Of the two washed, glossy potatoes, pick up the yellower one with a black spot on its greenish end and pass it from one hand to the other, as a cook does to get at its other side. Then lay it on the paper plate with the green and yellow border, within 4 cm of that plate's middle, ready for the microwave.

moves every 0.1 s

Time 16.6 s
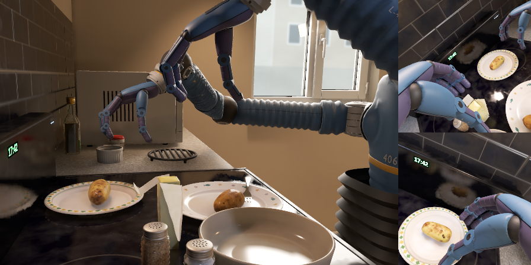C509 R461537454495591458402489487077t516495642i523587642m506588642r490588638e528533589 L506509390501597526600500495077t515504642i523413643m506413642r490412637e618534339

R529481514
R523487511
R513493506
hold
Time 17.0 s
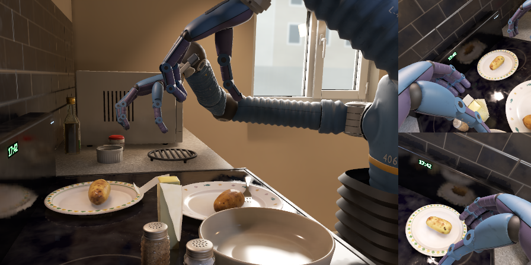C509 R469533457495591458402489487077t516495642i523587642m506588642r490588638e529531594 L506509390501597526600500495077t515504642i523413643m506413642r490412637e618534339

R501498501
hold
hold
hold
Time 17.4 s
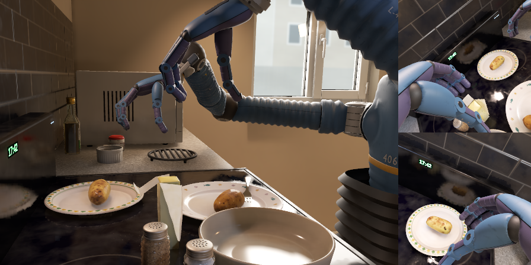C509 R469533457496591459401489487077t516495642i523587642m506588642r490588638e529531594 L506509390501597526600500495077t515504642i523413643m506413642r490412637e618534339

hold
hold
hold
hold
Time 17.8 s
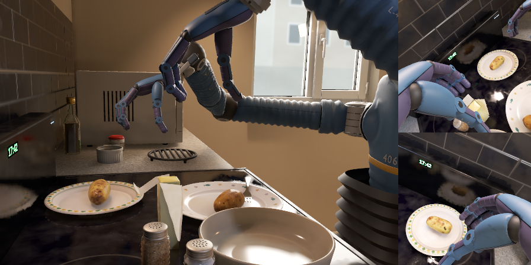C509 R469533457496591459401489487077t516495642i523587642m506588642r490588638e529531594 L506509390501597526600500495077t515504642i523413643m506413642r490412637e618534339

done
